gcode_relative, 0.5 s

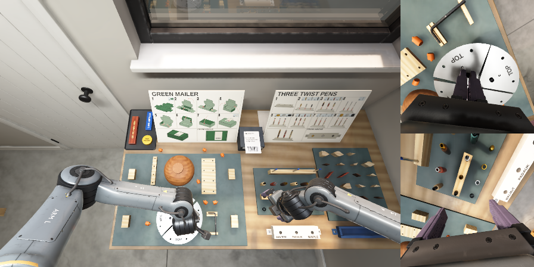R 219 -299 990, 0 0 -100, -86 -51 0, 94. L 167 52 937, 0 1 -100, -73 69 0, 9. Base. Head 0 69. Camera 216 0 1813, 36 0 -93, 0 -100 0

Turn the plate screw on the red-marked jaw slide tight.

T2 G91 G1 X-0.3 Y0.0 Z-0.7 A0.2 B-0.1 C-11.4 S20.0
